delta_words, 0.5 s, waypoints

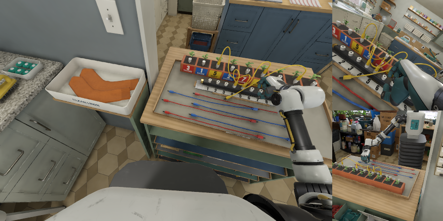R 450 535 446, -11 95 29, 16 -27 95, 11, tips 18 28 107, 17 65 108, 6 44 74, -10 40 66, -22 39 60. Base. Head 3 57. Camera 631, 0 85 53, 100 0 0

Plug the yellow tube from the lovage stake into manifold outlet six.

R left 97 down 31 away 21 tipnear 12 ccw 23 tipright 23 open 1t500500501i500500500m500499500r500500500l501500499 B500500500
